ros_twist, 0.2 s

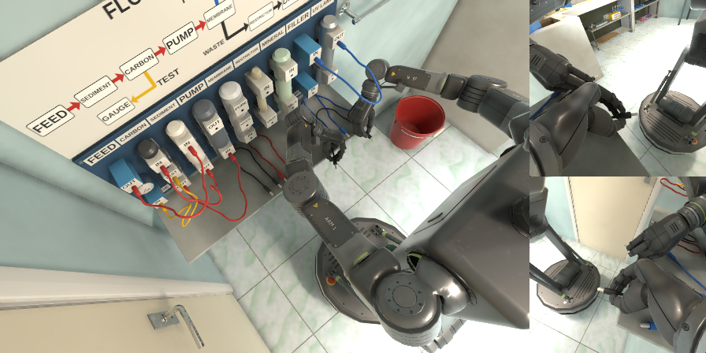R 389 -220 7, -40 0 -92, -1 100 0, 7, tips 16 35 124, 24 57 125, 7 56 125, -10 43 56, -22 42 50. L 396 -64 6, -37 17 -91, 43 90 0, 7, tips 15 -35 124, 24 -56 126, 6 -57 125, -9 -41 57, -21 -41 52. Base. Camera 151 338 972, 35 -16 -92, -64 -76 -11

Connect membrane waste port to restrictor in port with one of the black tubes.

right_twist: {linear: {x: -0.064, y: 0.005, z: 0.031}, angular: {x: 0.00, y: -0.04, z: 0.01}}
right_gripper: {position: 0.000}
right_thumb: {thumb_x: 0.000, thumb_y: 0.000, thumb_z: 0.000}
right_index: {index_x: 0.000, index_y: 0.000, index_z: 0.000}
right_middle: {middle_x: 0.000, middle_y: 0.000, middle_z: 0.000}
right_ring: {ring_x: 0.000, ring_y: 0.000, ring_z: 0.000}
right_little: {little_x: 0.000, little_y: 0.000, little_z: 0.000}
left_twist: {linear: {x: -0.065, y: 0.006, z: 0.030}, angular: {x: 0.00, y: -0.04, z: -0.04}}
left_gripper: {position: 0.000}
left_thumb: {thumb_x: 0.000, thumb_y: -0.006, thumb_z: -0.005}
left_index: {index_x: 0.000, index_y: 0.005, index_z: -0.005}
left_middle: {middle_x: 0.000, middle_y: 0.006, middle_z: -0.005}
left_ring: {ring_x: -0.005, ring_y: -0.004, ring_z: -0.003}
left_little: {little_x: 0.000, little_y: 0.000, little_z: 0.000}
cmd_vel: {linear: {x: 0.000, y: 0.000}, angular: {z: 0.00}}
